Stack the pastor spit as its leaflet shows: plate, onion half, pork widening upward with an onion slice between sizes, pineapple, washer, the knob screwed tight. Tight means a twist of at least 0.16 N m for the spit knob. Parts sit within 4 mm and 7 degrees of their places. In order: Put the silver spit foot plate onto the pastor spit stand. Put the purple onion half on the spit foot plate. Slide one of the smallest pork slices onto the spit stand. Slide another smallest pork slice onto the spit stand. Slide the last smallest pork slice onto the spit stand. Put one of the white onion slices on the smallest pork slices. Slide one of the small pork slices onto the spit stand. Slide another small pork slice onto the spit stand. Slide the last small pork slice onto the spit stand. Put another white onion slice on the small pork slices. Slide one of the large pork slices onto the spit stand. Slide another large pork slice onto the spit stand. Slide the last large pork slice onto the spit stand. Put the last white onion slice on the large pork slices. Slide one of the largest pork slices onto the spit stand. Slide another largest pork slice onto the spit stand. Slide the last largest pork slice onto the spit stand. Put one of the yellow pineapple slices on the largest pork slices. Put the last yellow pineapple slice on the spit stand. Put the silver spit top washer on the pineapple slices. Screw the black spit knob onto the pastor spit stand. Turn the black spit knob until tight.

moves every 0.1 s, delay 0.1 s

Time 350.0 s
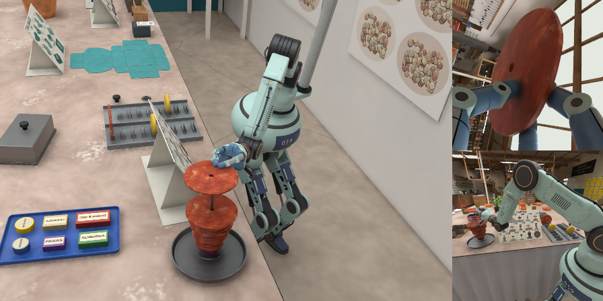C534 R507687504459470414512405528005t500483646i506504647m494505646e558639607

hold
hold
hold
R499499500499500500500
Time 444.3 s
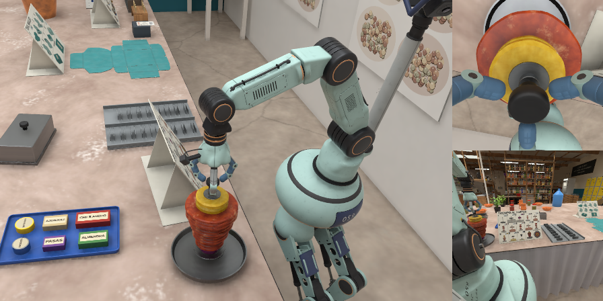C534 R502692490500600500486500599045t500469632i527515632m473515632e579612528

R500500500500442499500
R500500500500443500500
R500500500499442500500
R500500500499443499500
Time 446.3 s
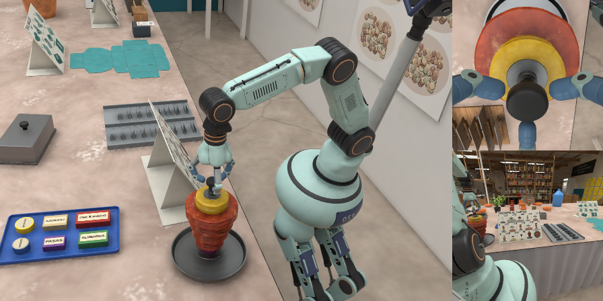C534 R502692490500600500600500493045t500469632i526515632m473515632e579612528

R500500500500468500500
R500500500500489500500
hold
hold
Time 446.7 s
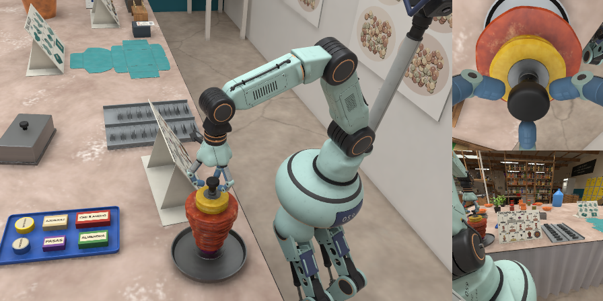C534 R502692490500600500598500522045t500469632i526515632m473515632e579612528

R500500500500501500500t500504500i496498500m504498500
R500500500500503500500
R500500500500507500500t500504500i496498500m504498500
R500500500500513500500t500505500i496498500m504498500
R499500500500529500500i501500500m504498500
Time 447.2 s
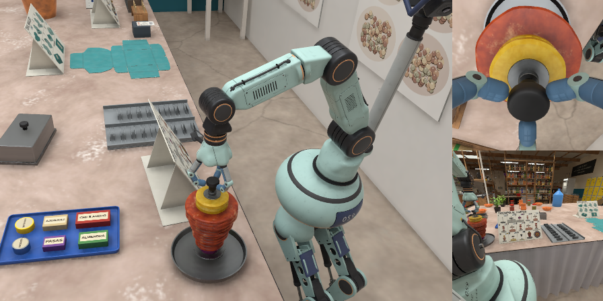C534 R502692490500600500599500516038t500473632i523513632m477513632e579612528

R499500500500545500500t500500501i501501500m504498500
R500500500501552500500t500497500m501499500
R500500500501553500500t500502499i493497498m503497498
R499501501500553500500t500507497i489494495m508495495
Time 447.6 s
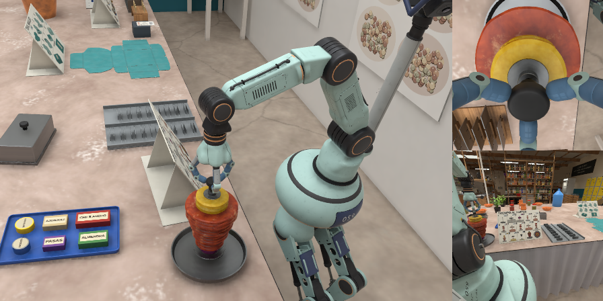C534 R502692490500600500586500449035t500474632i524514633m480512633e578612528

R499501501500553500500t500510495i486492492m512493492
R499500501500553500500t500508496i488493493
R499500501500553500500
R500500502500554500500
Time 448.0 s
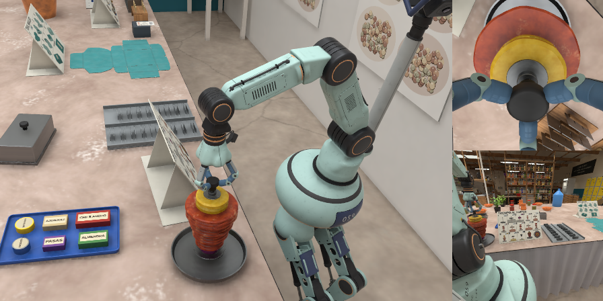C534 R502692490500600500522500403031t500476632i521512632m482511631e578612528

R500500502501555500500
R500500501501554500500
R500500501500554500500
R501500502500554501500
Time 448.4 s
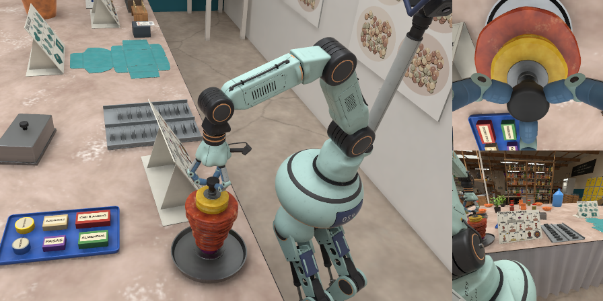C534 R502692491500600501452501412030t500476632i521512632m482512631e578612528

R501500501500554501500
R501500501500553500500
R501500501500553500500
R501500501500554500500
